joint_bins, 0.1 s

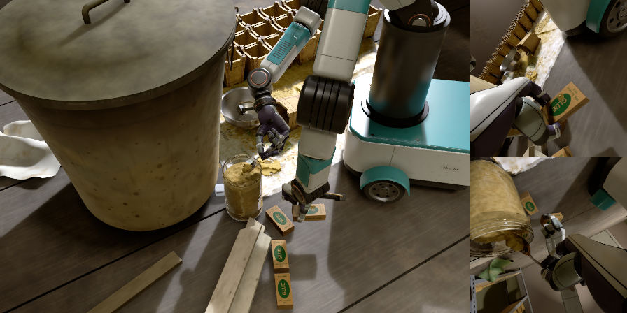R joints 42 -2 -68 62 93 -47 139, 346 295 251, 13 99 1, -78 11 -61, 0, tips 15 41 121, 24 54 121, 6 55 123, -8 29 64, -17 31 56. L joints 40 61 -100 78 49 15 -33, 238 344 87, 8 15 -99, -25 96 13, 36, tips 15 -19 122, 24 -71 123, 6 -71 122, -8 -28 65, -16 -31 57. Torso joints 5. Camera 182 1193 1204, 18 -67 -72, -98 -22 -4

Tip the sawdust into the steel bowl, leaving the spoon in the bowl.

131 127 125 122 145 127 127 0 128 128 128 128 128 128 128 128 128 128 128 128 128 128 128 128 127 127 127 128 128 129 60 128 128 128 128 128 128 128 128 128 128 128 128 128 128 128 129
